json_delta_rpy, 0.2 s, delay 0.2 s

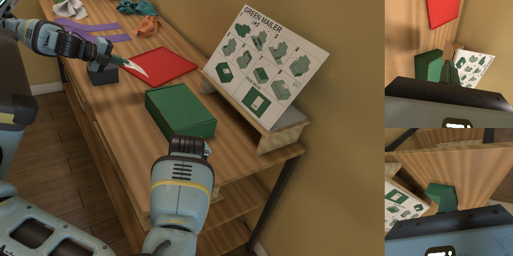R 533 -190 137, 38 49 -78, -91 3 -42, 0. L 531 305 177, 91 -3 -42, 42 -1 91, 0. Base. Camera 200 -660 747, 44 62 -65, 87 -49 12

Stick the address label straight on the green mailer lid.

{"left": {"position": {"x": 16.0, "y": -37.2, "z": -0.8}}}
